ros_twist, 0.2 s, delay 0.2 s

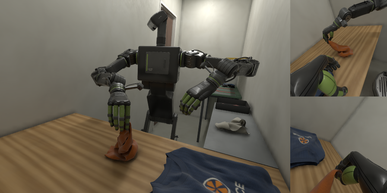R 664 33 173, 35 22 -91, 77 49 41, 0, tips 12 41 124, 22 48 125, 3 49 126, -13 47 122, -28 49 109. L 446 241 206, -22 -22 -95, -70 71 0, 60, tips 15 -9 125, 21 -84 126, 4 -84 125, -12 -84 121, -28 -87 109. Base. Camera 1114 243 405, -93 -29 -23, -31 95 4

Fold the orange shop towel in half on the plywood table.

right_twist: {linear: {x: 0.052, y: 0.051, z: -0.084}, angular: {x: 0.00, y: 0.00, z: 0.00}}
right_gripper: {position: 0.000}
right_thumb: {thumb_x: 0.000, thumb_y: 0.000, thumb_z: 0.000}
right_index: {index_x: 0.000, index_y: 0.000, index_z: 0.000}
right_middle: {middle_x: 0.000, middle_y: 0.000, middle_z: 0.000}
right_ring: {ring_x: 0.000, ring_y: 0.000, ring_z: 0.000}
right_little: {little_x: 0.000, little_y: 0.000, little_z: 0.000}
left_twist: {linear: {x: 0.000, y: 0.000, z: 0.000}, angular: {x: 0.00, y: 0.00, z: 0.00}}
left_gripper: {position: 0.060}
left_thumb: {thumb_x: 0.000, thumb_y: 0.000, thumb_z: 0.000}
left_index: {index_x: 0.000, index_y: 0.000, index_z: 0.000}
left_middle: {middle_x: 0.000, middle_y: 0.000, middle_z: 0.000}
left_ring: {ring_x: 0.000, ring_y: 0.000, ring_z: 0.000}
left_little: {little_x: 0.000, little_y: 0.000, little_z: 0.000}
cmd_vel: {linear: {x: 0.000, y: 0.000}, angular: {z: 0.00}}
